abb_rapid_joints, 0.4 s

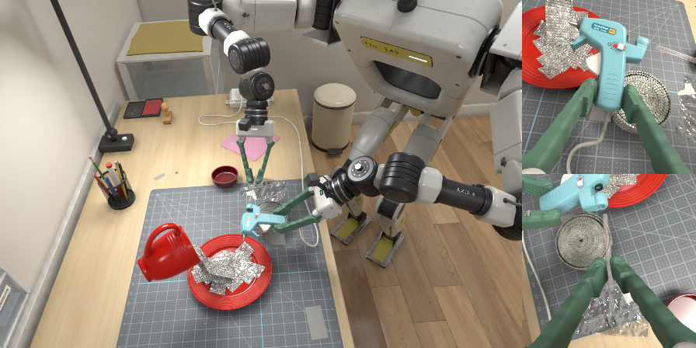R joints 135 38 -97 116 -60 -18 -49, 643 -128 112, 45 32 -84, 58 -82 0, 4. L joints 96 29 -61 105 -50 -33 -93, 692 8 86, 54 -59 -60, -73 -68 2, 32. Torso joints 272. Camera 1135 388 837, -50 -50 -70, -67 74 -5
T_ROB_R: MoveAbsJ [135.4,37.7,-97.0,116.4,-60.5,-17.5,-49.4], vmax, fine, tool0;
T_ROB_R: g_MoveTo 4.5;
T_ROB_L: MoveAbsJ [95.9,29.4,-61.0,105.5,-49.7,-33.2,-93.4], vmax, fine, tool0;
T_ROB_L: g_MoveTo 31.7;
Set_torso [272.0];

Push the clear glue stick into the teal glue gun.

T_ROB_R: MoveAbsJ [134.7,38.1,-96.8,114.9,-58.7,-16.3,-54.4], vmax, fine, tool0;
T_ROB_R: g_MoveTo 0.0;
T_ROB_L: MoveAbsJ [95.8,29.5,-60.9,105.6,-49.5,-33.2,-93.5], vmax, fine, tool0;
T_ROB_L: g_MoveTo 0.0;
